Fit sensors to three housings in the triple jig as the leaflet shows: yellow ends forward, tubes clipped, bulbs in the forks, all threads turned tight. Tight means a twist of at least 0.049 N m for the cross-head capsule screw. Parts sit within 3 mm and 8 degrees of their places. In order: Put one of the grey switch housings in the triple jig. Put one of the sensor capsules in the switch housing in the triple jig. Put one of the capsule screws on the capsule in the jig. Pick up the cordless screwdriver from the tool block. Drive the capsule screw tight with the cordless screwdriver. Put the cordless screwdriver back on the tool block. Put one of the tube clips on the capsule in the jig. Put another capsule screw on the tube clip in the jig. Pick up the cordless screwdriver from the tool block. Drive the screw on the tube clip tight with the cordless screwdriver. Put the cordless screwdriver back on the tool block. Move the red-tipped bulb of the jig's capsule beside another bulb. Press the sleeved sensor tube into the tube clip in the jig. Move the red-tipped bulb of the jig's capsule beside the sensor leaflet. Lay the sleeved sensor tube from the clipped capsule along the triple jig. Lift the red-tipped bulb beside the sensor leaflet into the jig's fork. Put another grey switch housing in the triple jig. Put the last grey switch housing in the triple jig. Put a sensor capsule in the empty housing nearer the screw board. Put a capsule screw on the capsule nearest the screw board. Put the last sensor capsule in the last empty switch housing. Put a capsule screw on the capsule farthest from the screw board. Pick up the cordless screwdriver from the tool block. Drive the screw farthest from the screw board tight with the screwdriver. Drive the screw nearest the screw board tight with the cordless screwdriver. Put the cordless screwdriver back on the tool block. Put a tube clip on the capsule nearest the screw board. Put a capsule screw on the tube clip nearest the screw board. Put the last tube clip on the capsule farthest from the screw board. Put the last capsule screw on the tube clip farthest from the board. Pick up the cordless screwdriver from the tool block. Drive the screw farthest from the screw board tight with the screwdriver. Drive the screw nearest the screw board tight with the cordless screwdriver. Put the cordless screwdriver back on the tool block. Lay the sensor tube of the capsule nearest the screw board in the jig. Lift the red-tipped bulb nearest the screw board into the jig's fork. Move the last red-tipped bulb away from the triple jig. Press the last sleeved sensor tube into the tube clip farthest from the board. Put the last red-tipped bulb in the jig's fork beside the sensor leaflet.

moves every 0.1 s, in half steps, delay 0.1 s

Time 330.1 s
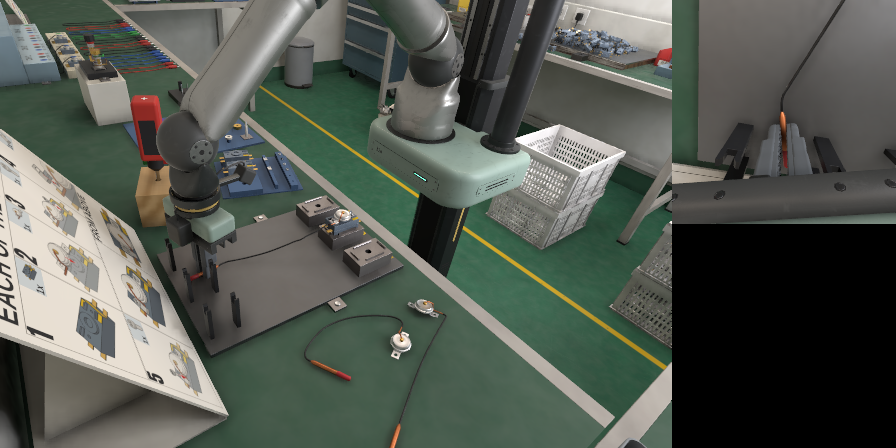C536 R457621377500600500578500437005e508505425

hold
R500504500500500500517
hold
hold
hold
R500496500
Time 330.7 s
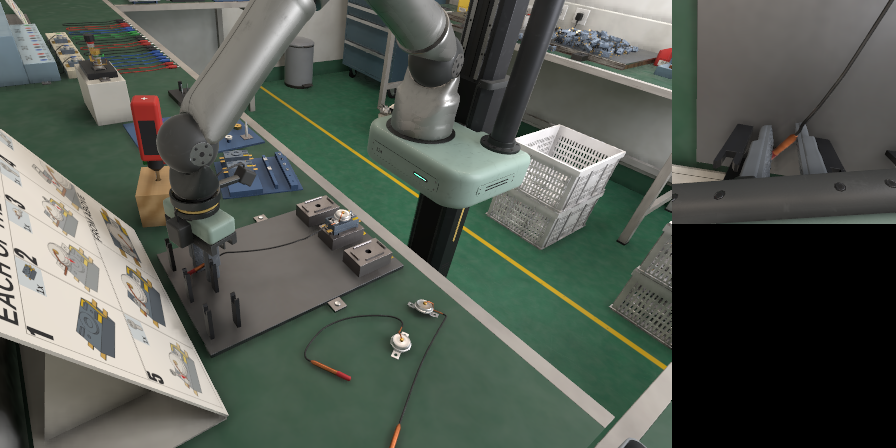C536 R457622377500600500578500437022e508505424

R500484500
R500470500
R500462500
R500462500
R500462500
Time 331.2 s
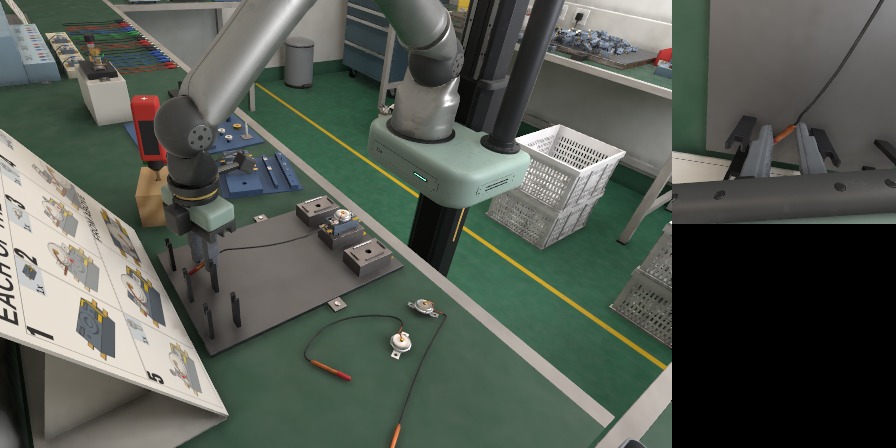C536 R457615377500600500578500437022e510502426

R501460502
R508456504
R521452509500502500500
R552468522500506500500
R582488536500508500500
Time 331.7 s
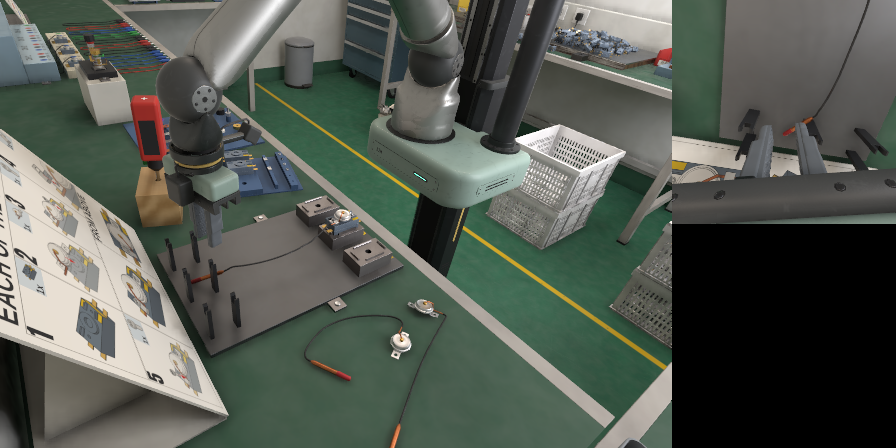C536 R461603379500600500577500436022e514495430

R596496543500508500500
R597498544502508499493
R596498543502506499500
R597496541500506500500
R596496543500508500500
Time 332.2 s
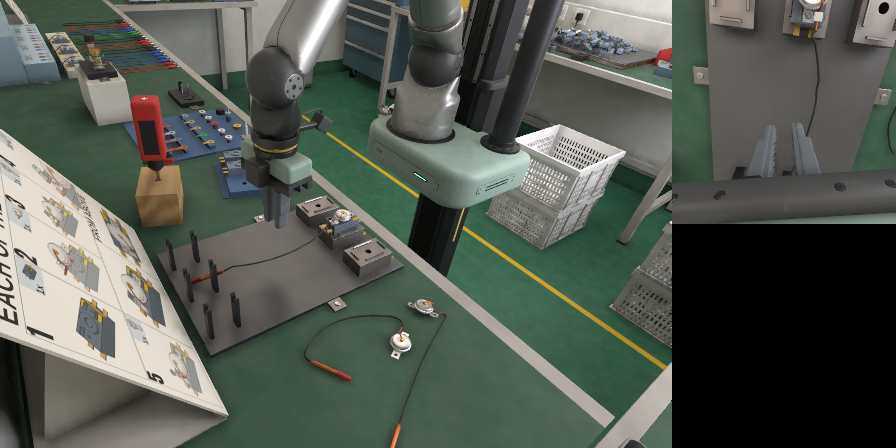C536 R487602390500600500572500431015e528481438

R587500539502508499500
R562514527
R532526513500502500500
R511520504
R504506502
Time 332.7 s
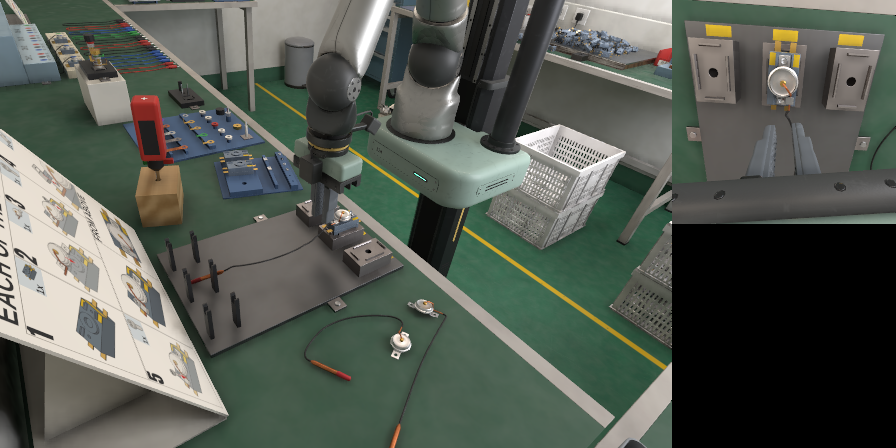C536 R504606398499600500569500427015e538475443

hold
hold
R499500498500494500500
R500502497500488500500
R500504497500486500500
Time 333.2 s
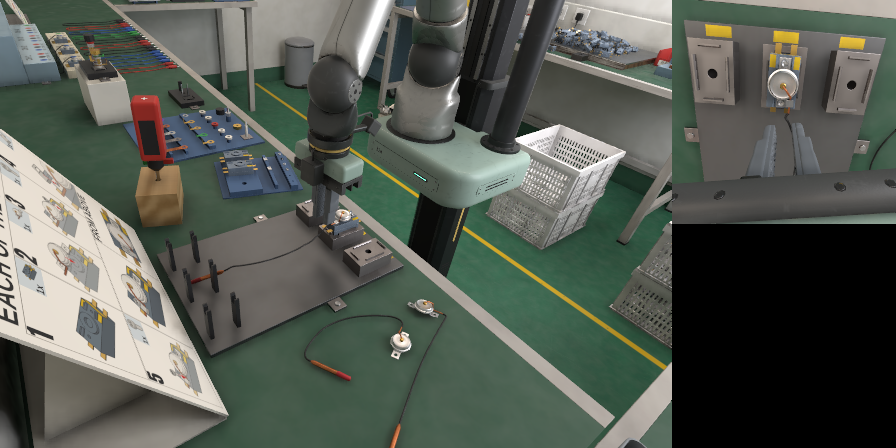C536 R504606398499600500571500430015e537475442

R500504497500484500500
R500502497500484500500
R502502496500484500500
R503504497500484500500
R502504499500484500500
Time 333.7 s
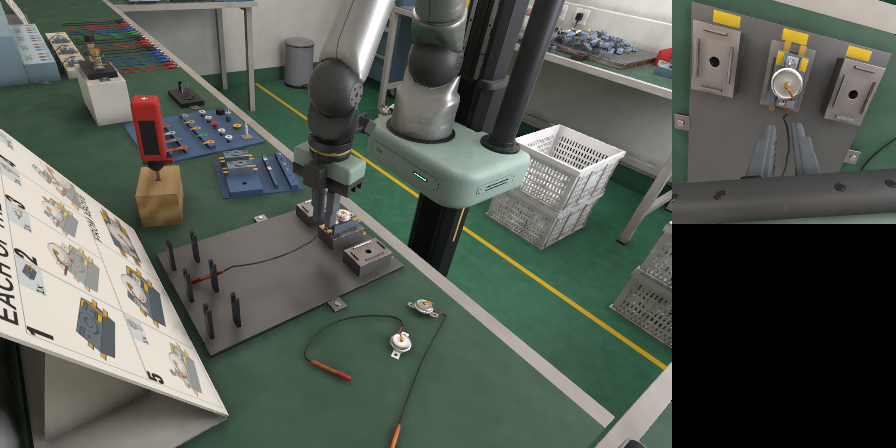C536 R504607397500600500581500441015e536476442

R500502497502484499500
R500502497502484499500
R502504499500486500500
R502502499500488500500
hold
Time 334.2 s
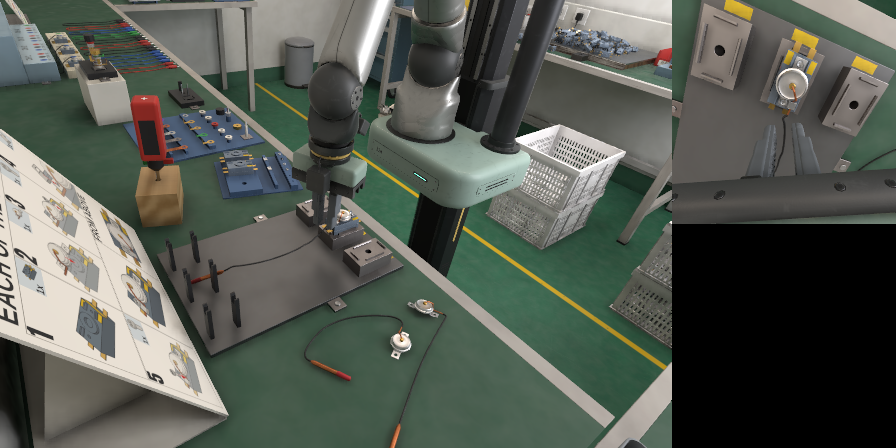C536 R505608397500600500589500454015e535476442

R500500500500498500500
hold
hold
R499510498500504500500
R499518498500506500500
R500520500
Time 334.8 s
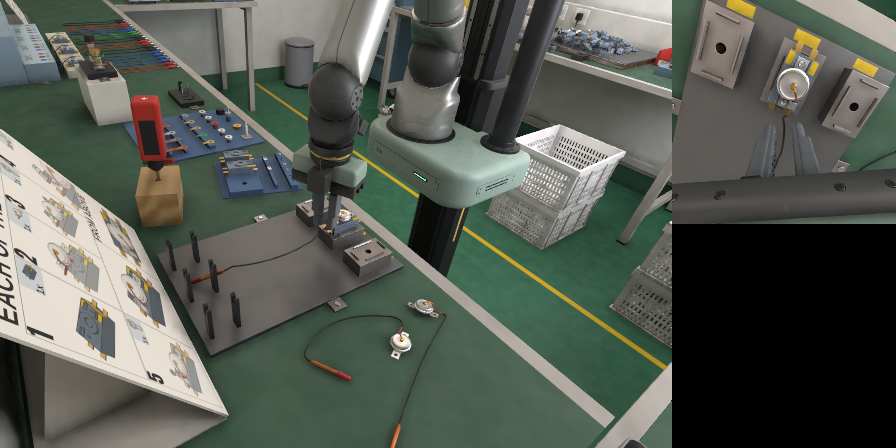C536 R505608396500600500589500455015e534477441

R500514500
R500508500
hold
hold
R500500500500502500485
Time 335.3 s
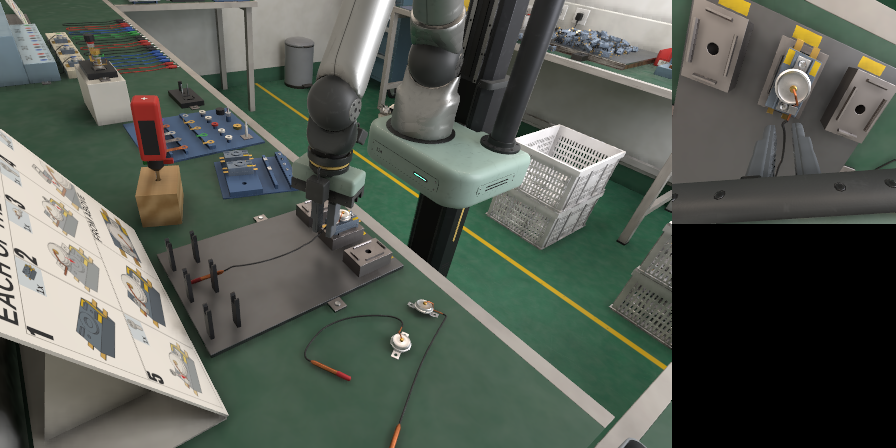C536 R505612396500600500588500453015e533478439

hold
hold
hold
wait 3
R497500500500502500500
R497500500500504500500
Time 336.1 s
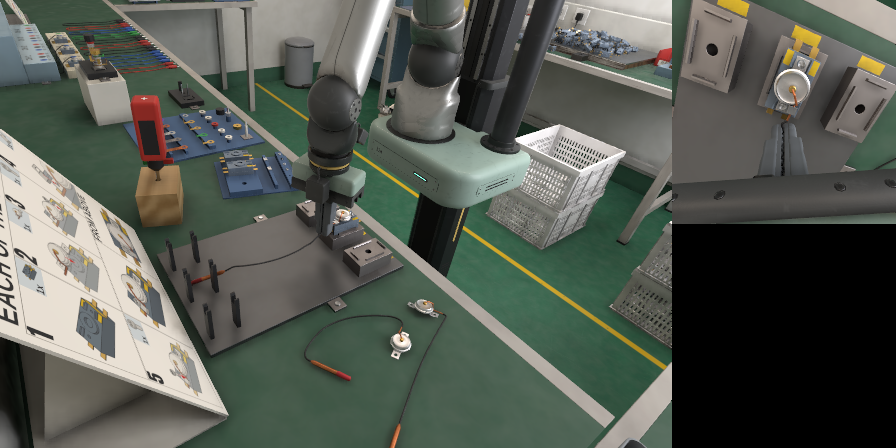C536 R505612396500600500588500452001e533478439

R497500500500506500500
hold
R497500500498504501500
R497500500498504501500
R497500500500506500500
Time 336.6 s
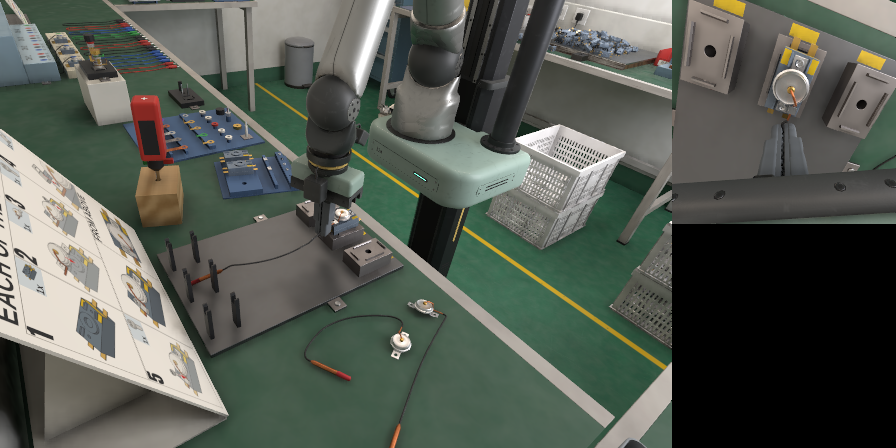C536 R504612396500600500586500449001e533478439

R497500500500510500500
R497500500500514500500
R498500501500516500500
R497502500500520500500
R496500501500522500500
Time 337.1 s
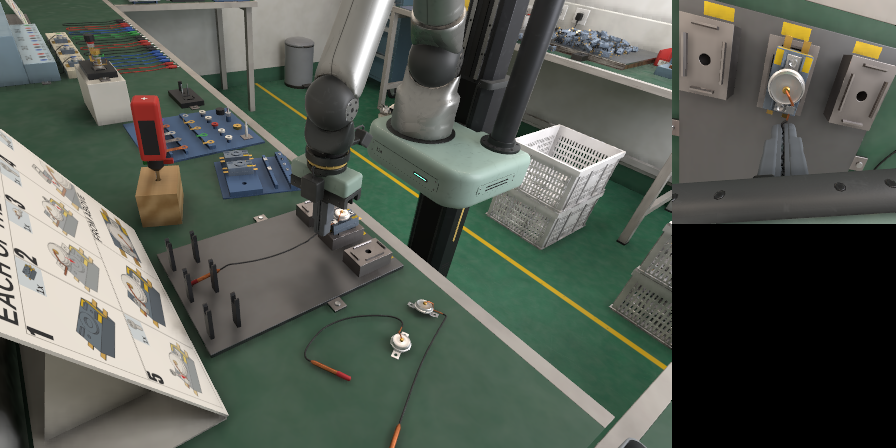C536 R504612397500600500579500438001e533479438

R496500501500522500500
R497500500500522500500
R497500500500522500500
R496500501500520500500
R496500501498520501500
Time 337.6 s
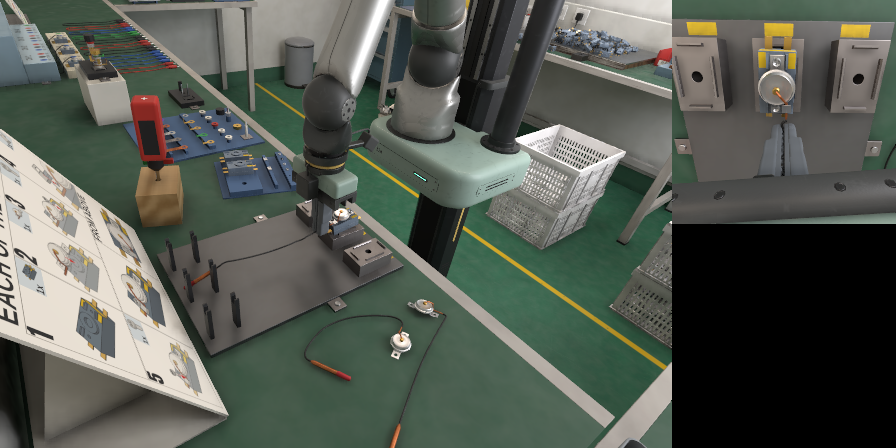C536 R503612397500600500564500423001e535479437

R497500500498522501500
R497500500500522500500
R496500501500522500500
R496500501500522500500
R496500501498522501500
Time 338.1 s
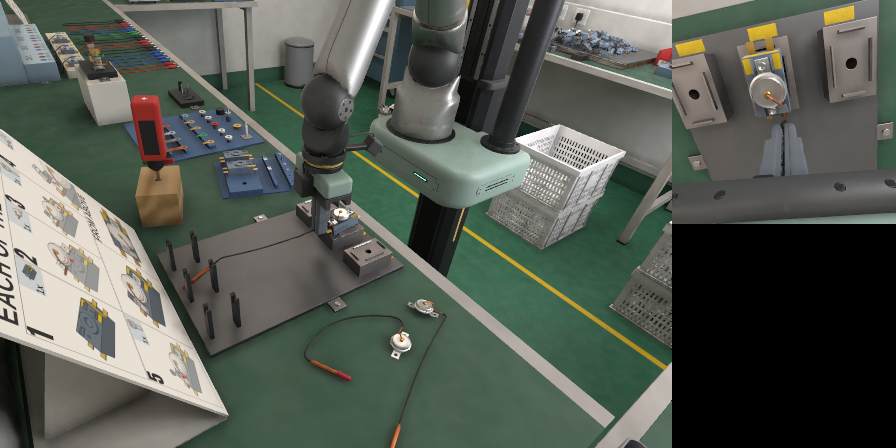C536 R503612398501600500547500412001e536479437

R497500500498522501500
R497500500500522500500
R496500501500522500500
R496500501500522503500
R497500500500522503500
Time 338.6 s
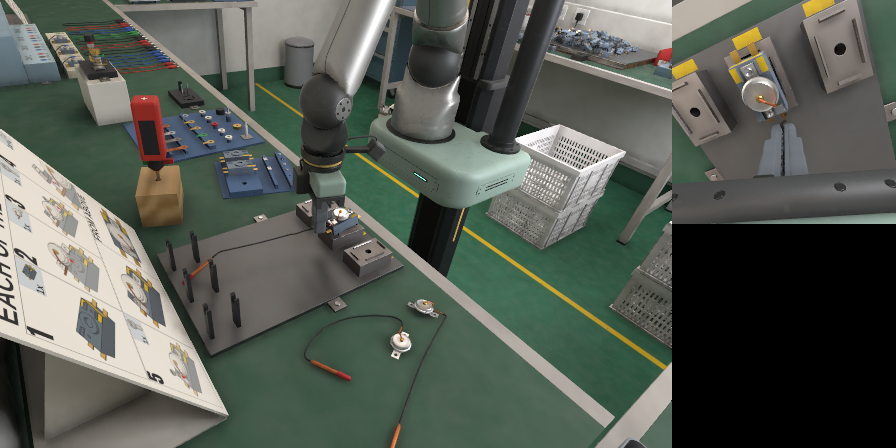C536 R502612398501600500527500404001e537479436

R497500500500522500500
R496500501500520500500
R497500500498518501500
R497500500498516501500
hold
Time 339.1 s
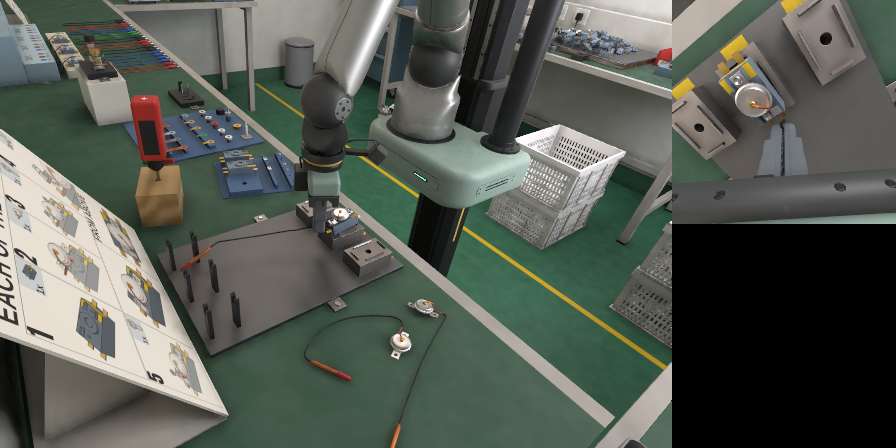C536 R502612399500600500508500400001e538479435

hold
hold
R496500498500502500500
R496500498500504500500
hold
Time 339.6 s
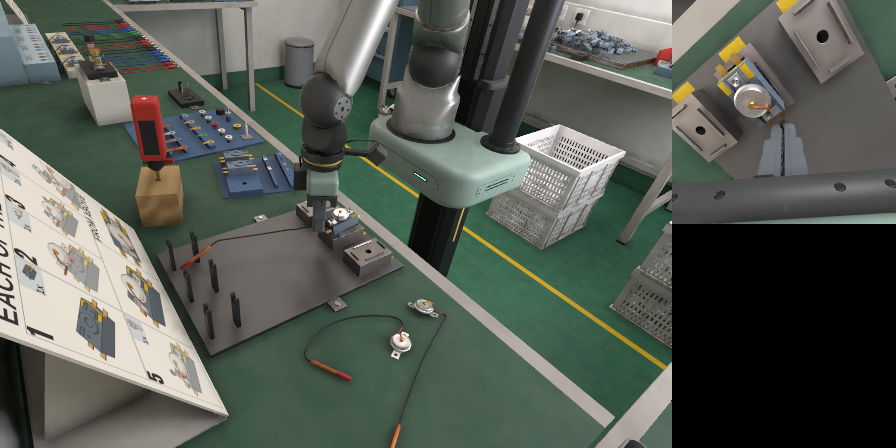C536 R502612399501600500505500400001e539479435

R496500498498502501500
R496500498498504501500
hold
R496500498500504503500
hold
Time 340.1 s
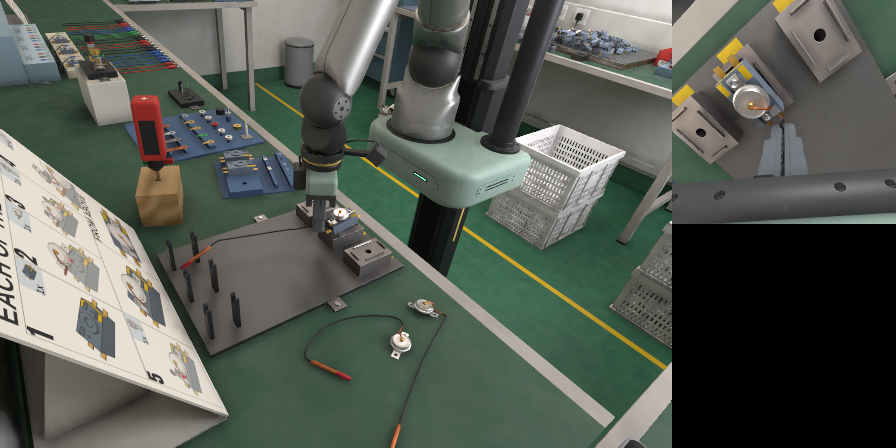C536 R502612399501600500503500400001e539479435

R495500497500502500500
R495500497500504500500
hold
R494498499498504501500
R494500499498508501500
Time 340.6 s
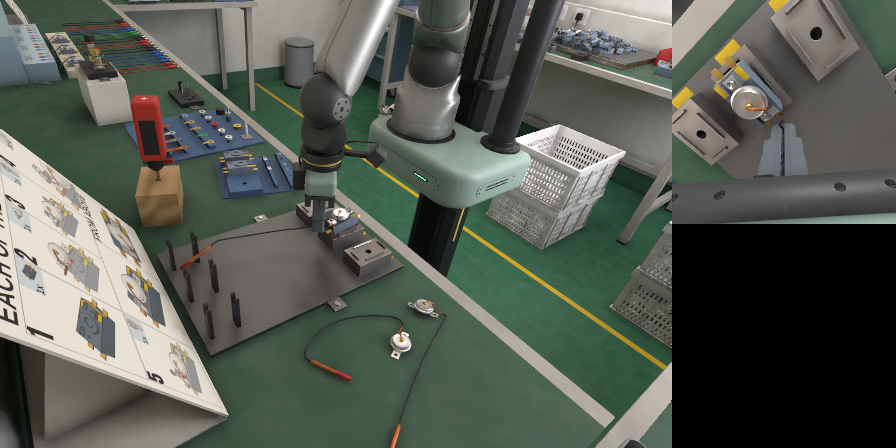C536 R502612399501600500500500400001e539479434

R494500499498514501500
R493500498500516503500
R495500497500518503500
R495500497498518501500
R494500499500518500500
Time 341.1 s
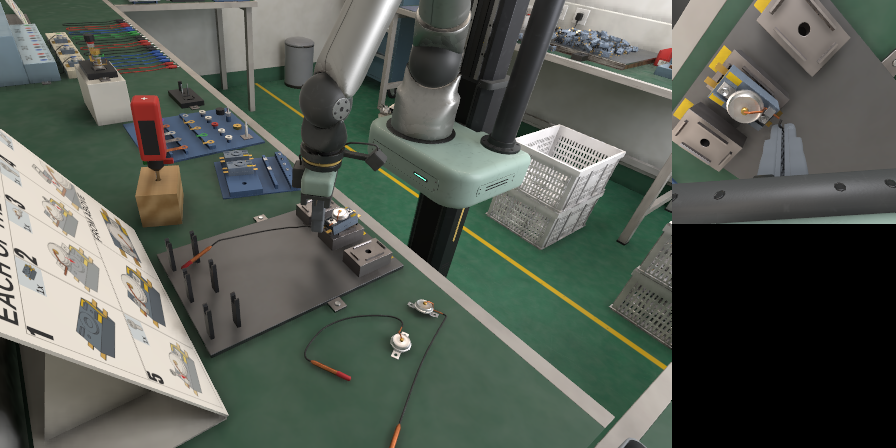C536 R502612399500600500486500401001e540479434

R494500499500518500500
R494500499498518501500
R494498499500518503500
R496498498500518503500
R494498499498516501500
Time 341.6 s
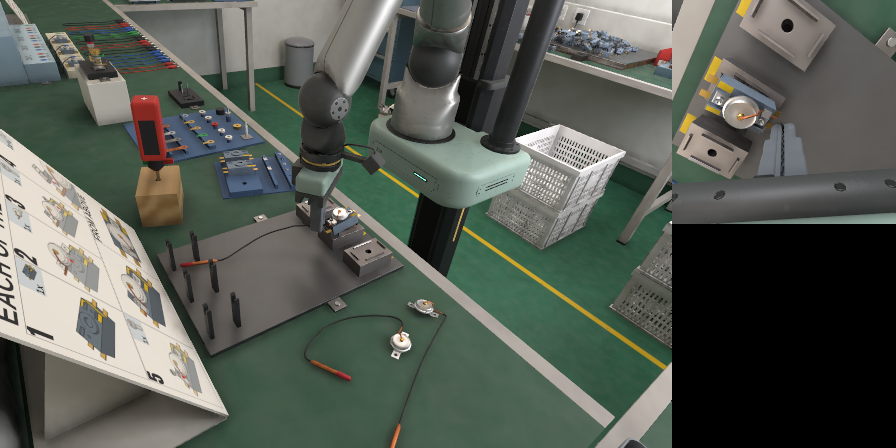C536 R502612399501600500470501405001e541480433

R494498499498514501500e510502494
hold
hold
R493498498500502500500
hold
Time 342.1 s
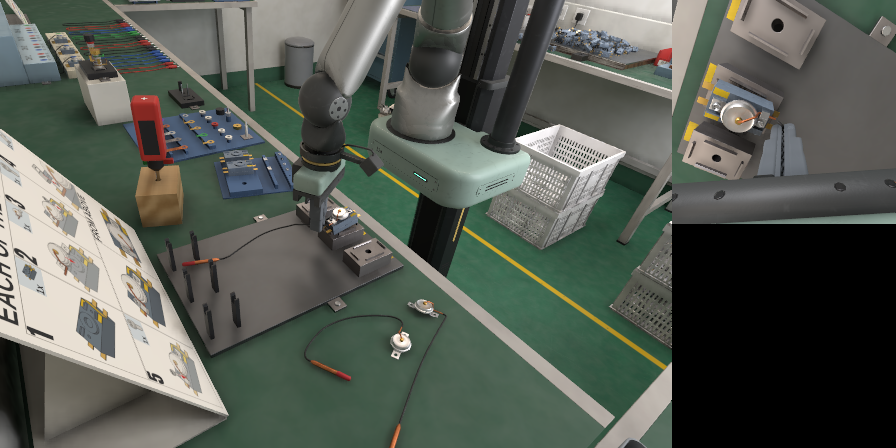C536 R502612400501600500462500407001e543480432

hold
hold
R496498498500498503500
hold
R496498498498498501500
R496500498498496501500
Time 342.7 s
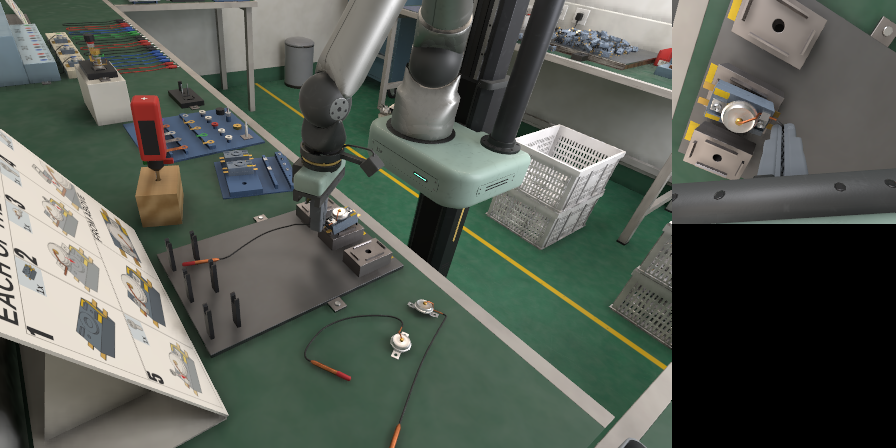C536 R502612400501600501463501407001e543480432

hold
R499498498498498501500
R499498498498498501500
R499498498500496500500
R499500498500496500500
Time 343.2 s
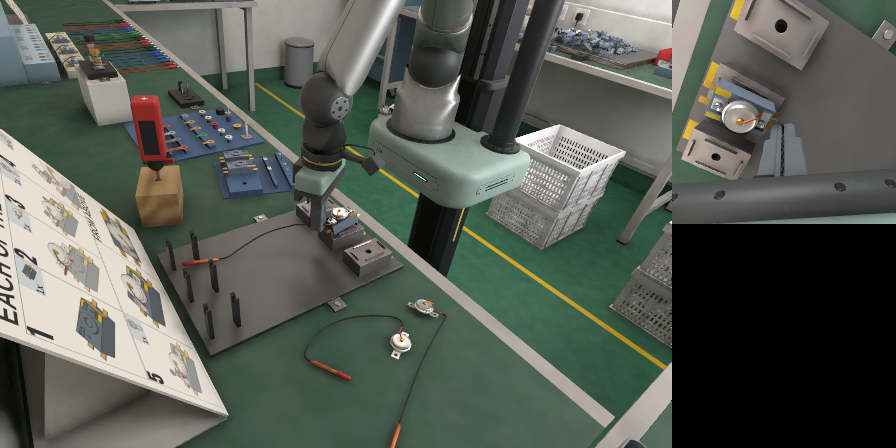C536 R502612400500600500465500406001e543480432

hold
R500498500498498501500
R500498500500496500500
R500500500500496500500
hold
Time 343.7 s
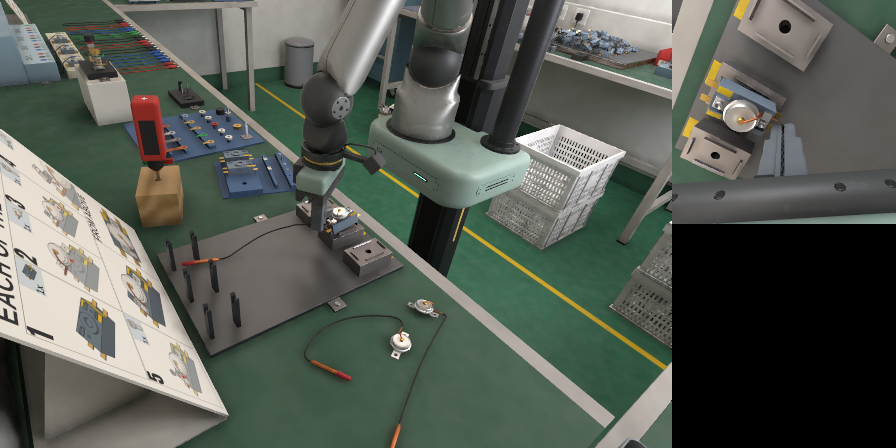C536 R502612400500600500468500405001e543480433

R500500500500496500500
hold
R500500497500498500500
R502498499500496500500
hold
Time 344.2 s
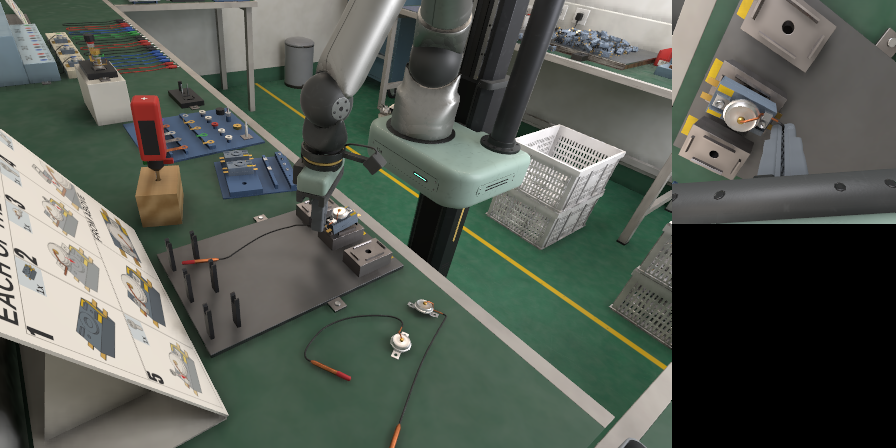C536 R502612399500600500471500404001e543480433

R500500500498498501500
R499500498500498500500
R500500500500496500500
hold
R500500500500498500500
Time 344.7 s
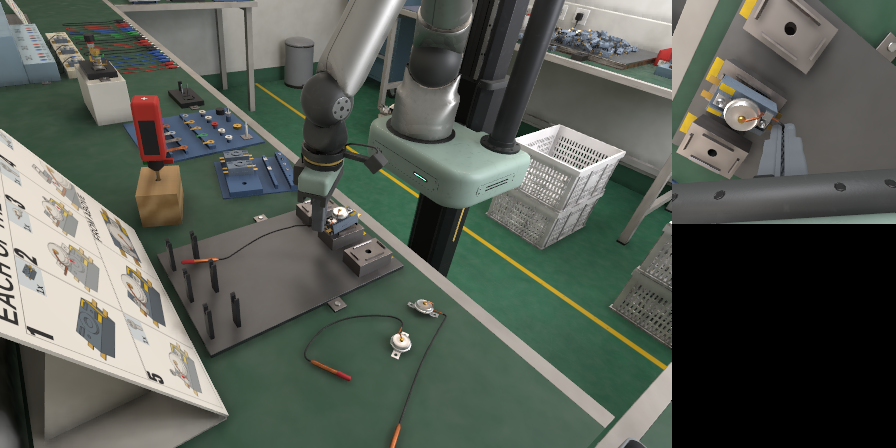C536 R502612399500600500474500403001e542479433

R499500498500498500500
R502500499500496500500
hold
R500500500500498500500
R500500500500498500500
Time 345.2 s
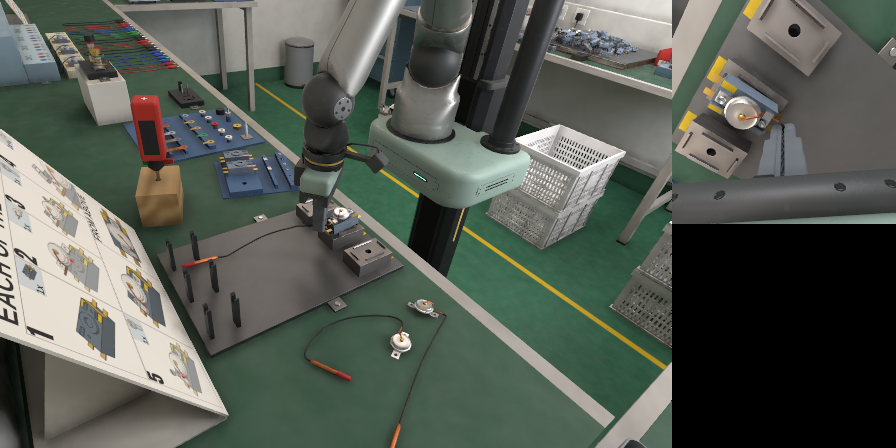C536 R503612399500600500477500403001e542479433

R500500500500496500500
hold
hold
hold
hold
R500500497500498500500
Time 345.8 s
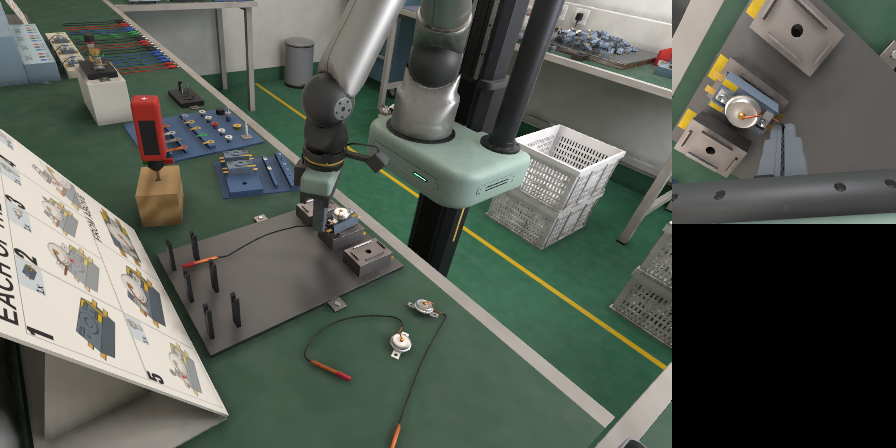C536 R503612399500600500479500402001e542479433

hold
R500500500500498500500
R500498500500496500500
hold
R502500499500498500500
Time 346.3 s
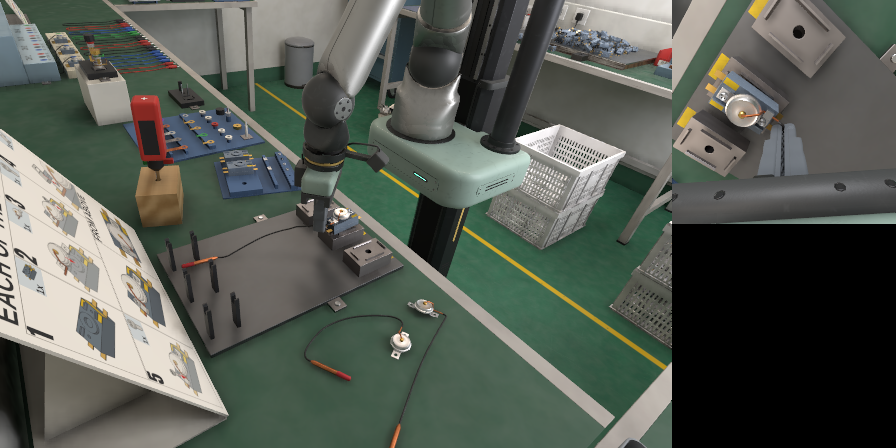C536 R503612399500600500482500402001e542479433

R502500499500496500500
hold
R500500500498498501500
R500500500498496501500
R500500500500496500500
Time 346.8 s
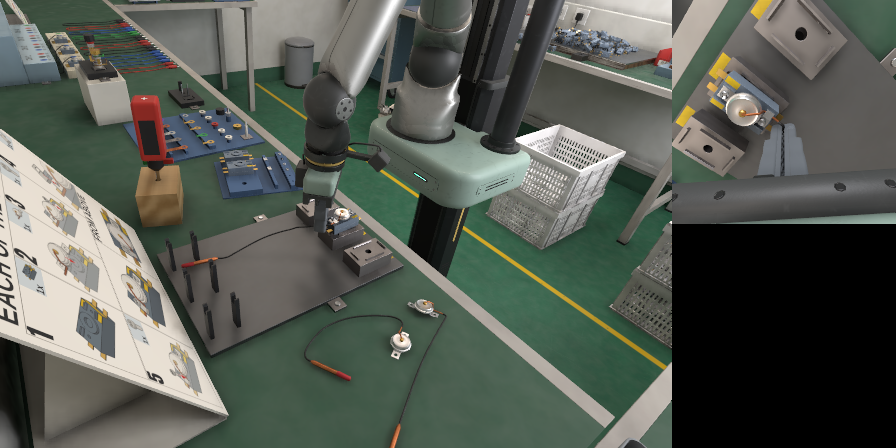C536 R503612399500600500484500401001e542479433

hold
R500500500500498500500
R500500500500496500500
hold
R502500499500496500500
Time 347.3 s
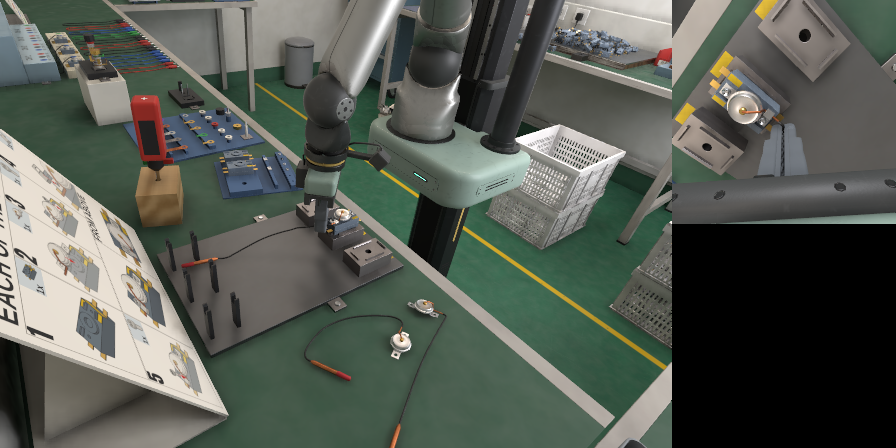C536 R503612399500600500488500401001e542479434

R502500499500494500500
R500500497500490500500
R500498497500486500500
R500500497500484500500
R500500497500482500500
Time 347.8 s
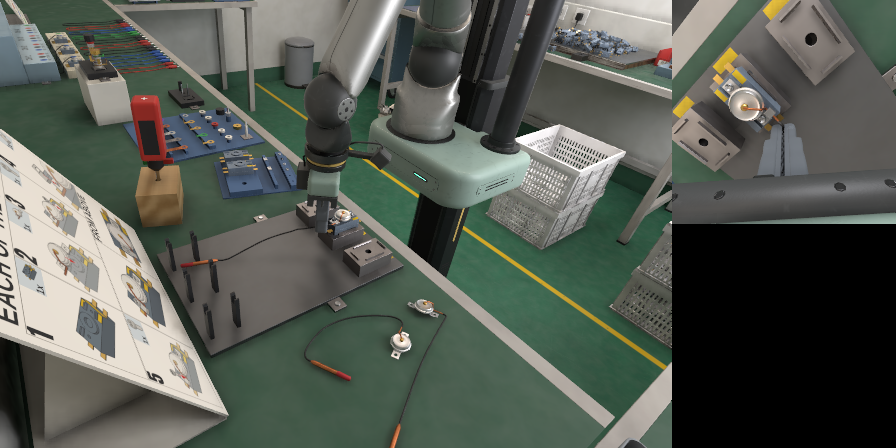C536 R503612399500600500497500400001e541479434

R500500497500482500500
R500498497500482500500
R500500497500482500500
R500500497500482500500
R500500497500484500500
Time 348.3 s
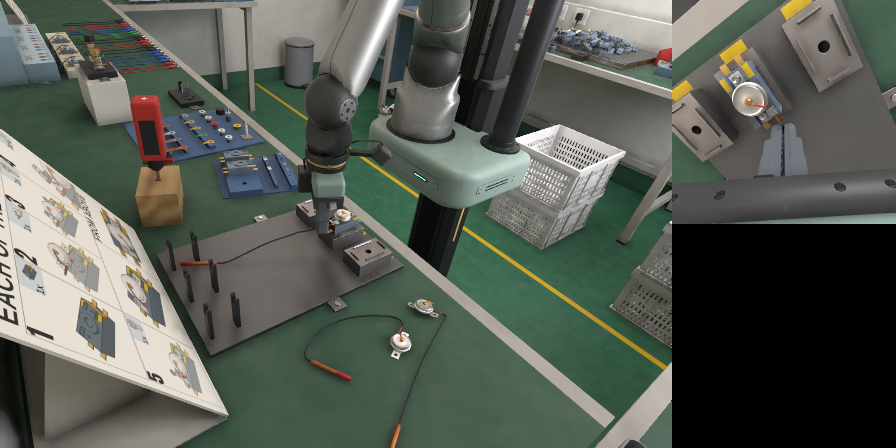C536 R504612398500600500514500401001e540479434

R503500497500486500500
R502500499
hold
hold
hold
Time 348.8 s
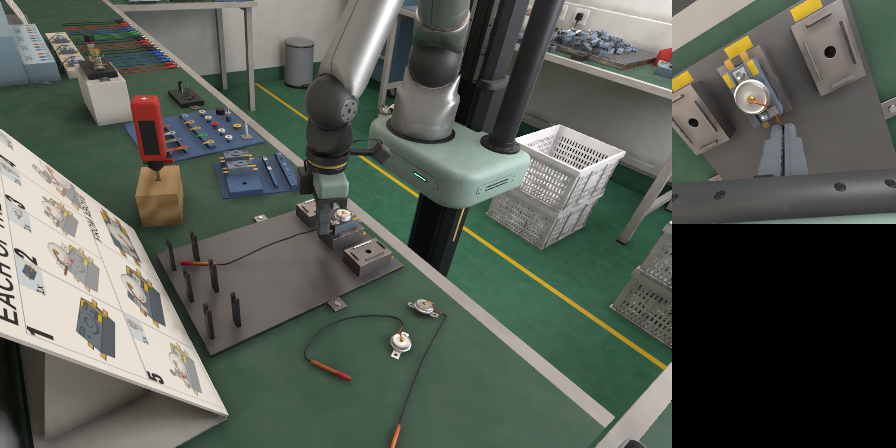C536 R504612397500600500522500403001e539479435

R500500500498500501511
hold
hold
R500500500
R500498500
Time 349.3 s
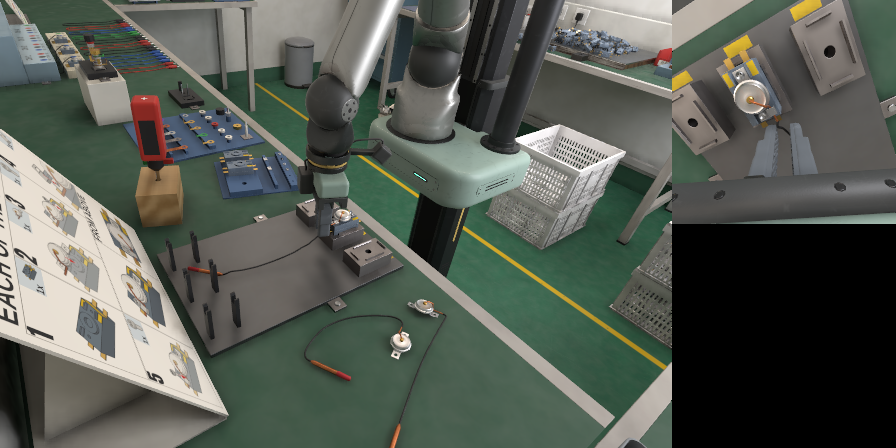C536 R504612397500600500522500403012e540479435

R500494500
R500490500
R500482500
R499476498502498499540
R495470497502492499540
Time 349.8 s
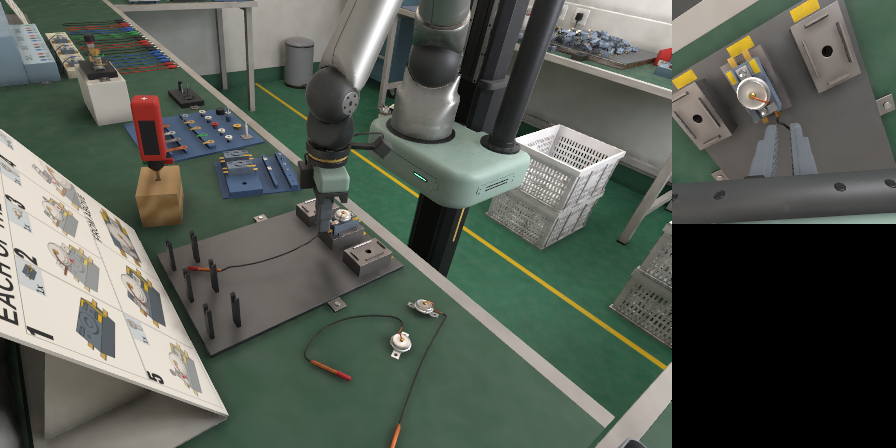C536 R504609397500600500523500403012e540478437

R486462493500484500540
R478448492500474500540
R473436489500468500540
R470432486500468500514
R471434488500470500500
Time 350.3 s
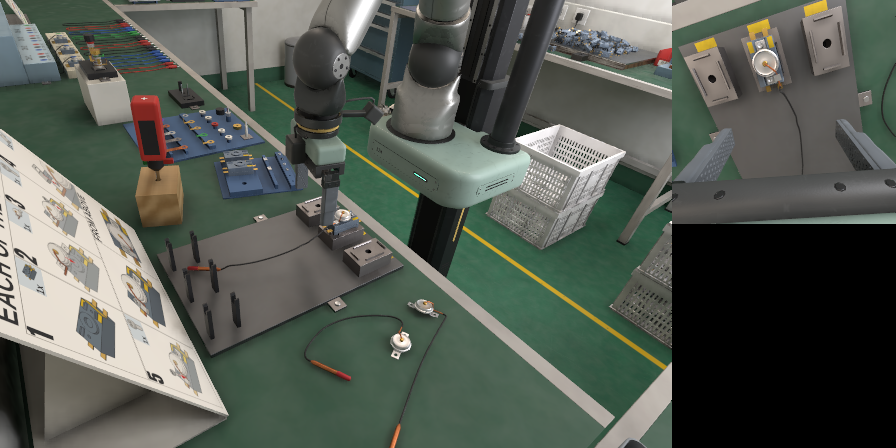C536 R498595395500600500543500410106e541474443

R478450492500476500500
R486466493500484500500
R493486495500492500500
hold
R500500500
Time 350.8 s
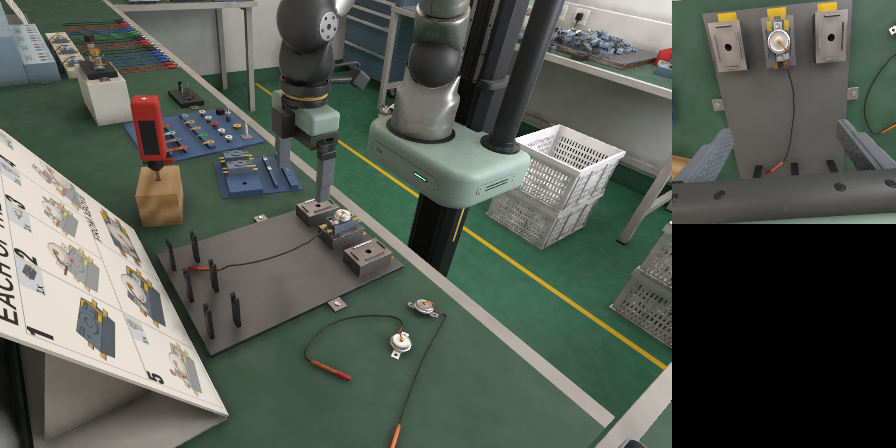C536 R494585393500600500557500418106e541472448

hold
R498500504
R487504519
R475506536
R464508554
R457510564
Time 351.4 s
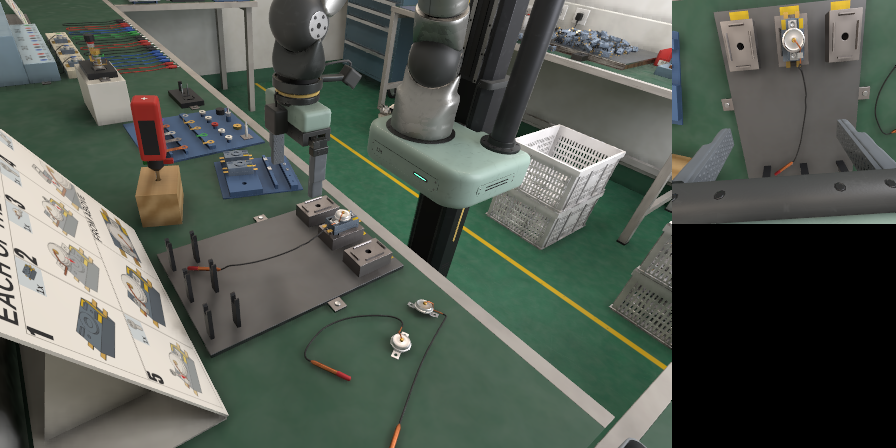C536 R490586399500600500557500418106e540471449

R464510554
R475506536
R489504517
hold
hold
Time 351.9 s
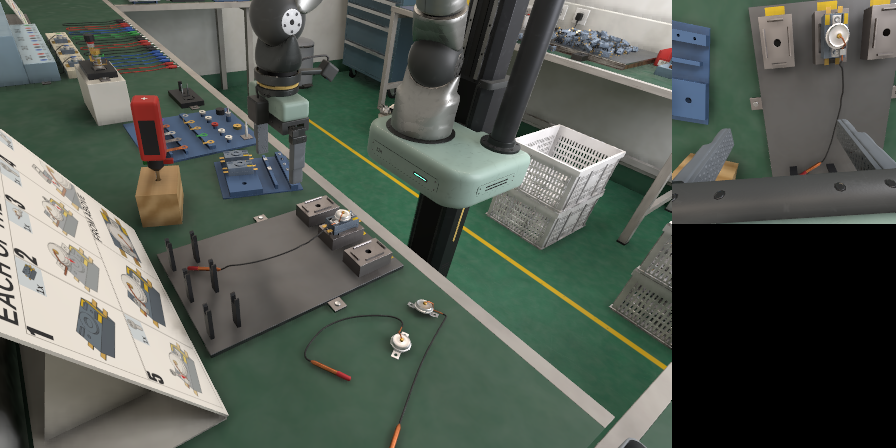C536 R483588409500600500557500418106e537471453

hold
R490510482503506497460
R479524463503512495460
R468538443505518491460
R461544431507524489460
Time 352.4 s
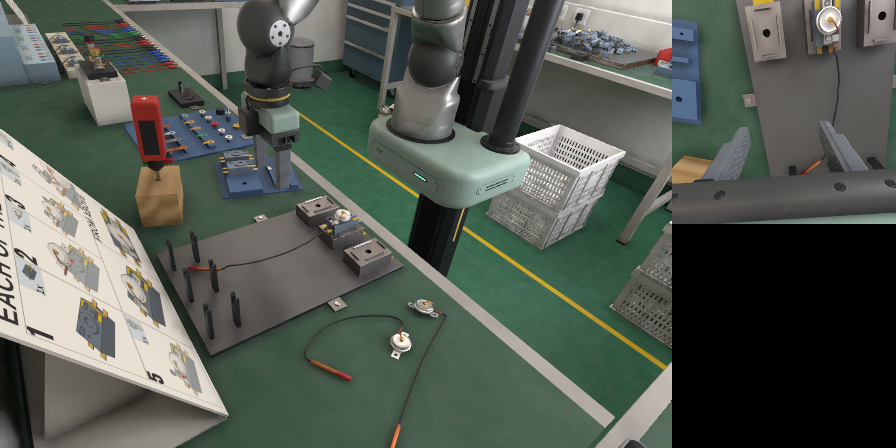C536 R480591403503600502552500415060e534474448

R457552421505526488460
R457552421505524488483
R457550424505524488500
R461548428503524487500
R473544449501518492500
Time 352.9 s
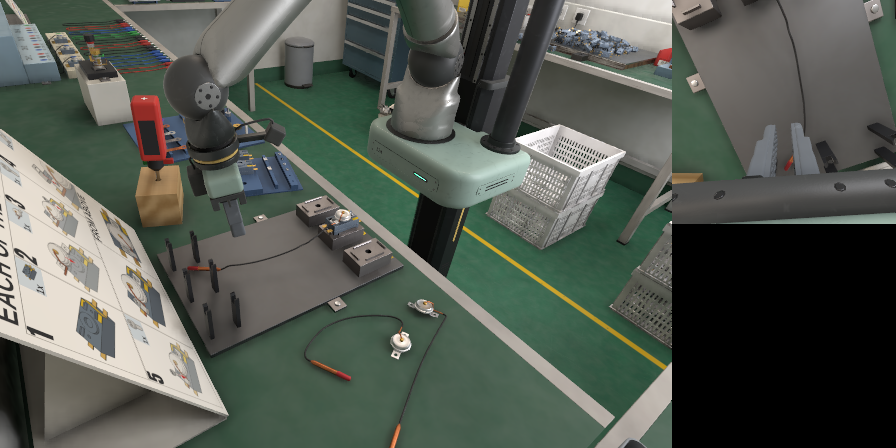C536 R469605382516598506530501405014e519494427

R486540470499510496500
R498536488
R504534499
R506530501
R504524502
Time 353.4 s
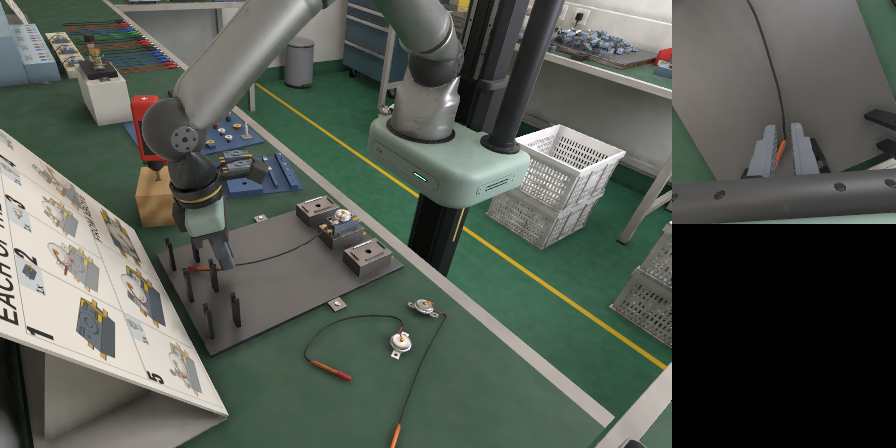C536 R467615376520598505524500403014e512505421

R504514502
R503506500
hold
hold
R500498500500500500486
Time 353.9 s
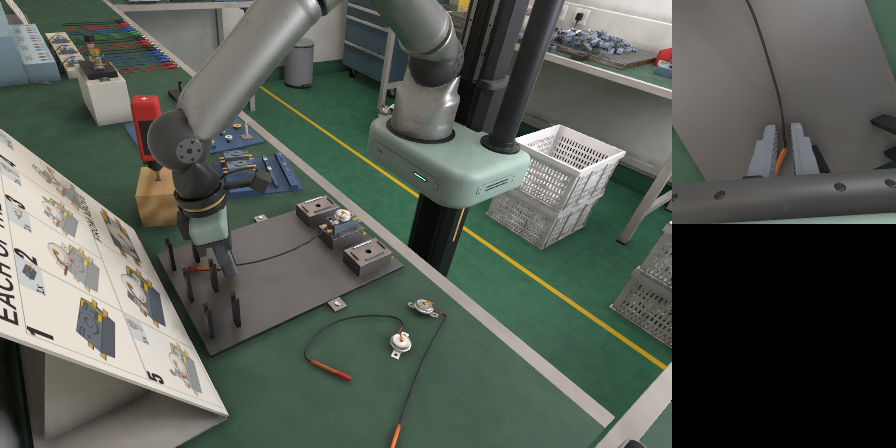C536 R467618377520598505524500403014e512507420

hold
hold
hold
hold
hold
R496490501500494503500
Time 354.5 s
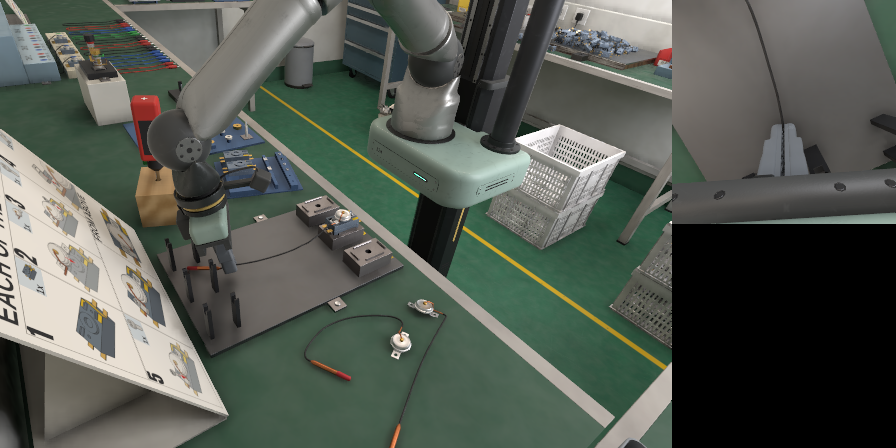C536 R467618377520598505524500403001e512507420

R491480502497486505500
R491472502495480507500
R488470502496480508500
R490468501496478508500
R491472502495478507500e515480508
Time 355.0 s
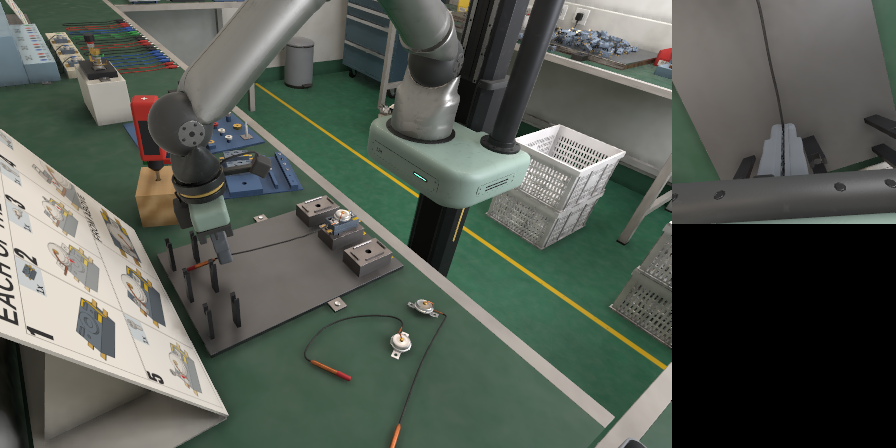C536 R465613377514599504536499407001e513502422

R493480501496480511500
R495492497496482514500
R496498495496484517500
R499502496497484518500
R499502496497484518500
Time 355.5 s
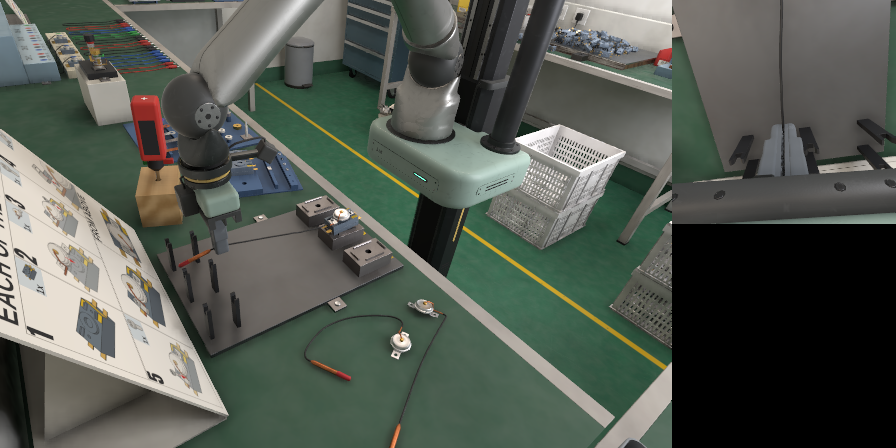C536 R464608377503600502553500415001e518497424

R499502496496484517500
R499502496494484518500
R497502497495484519500
R497502497495484519500
R497502497494486518500
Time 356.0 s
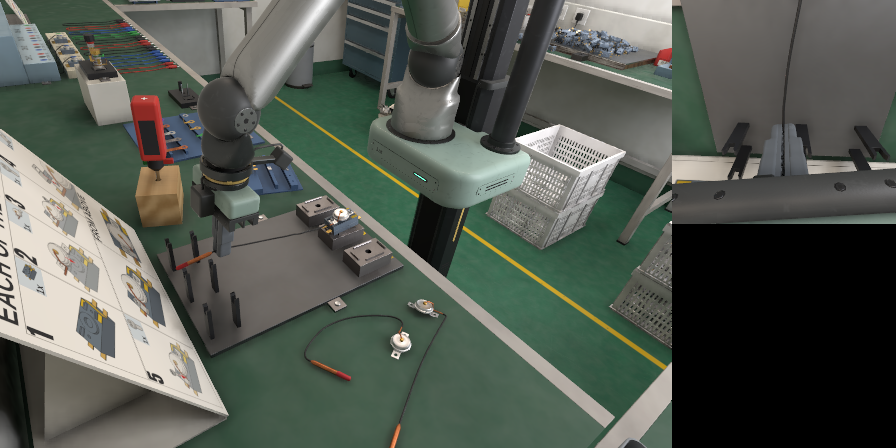C536 R465609376487599497565507425001e524493424

R500500497494486518500
R499502498495486519500
R499504498493486519500
R499502498493486519500
R499502498495486519500
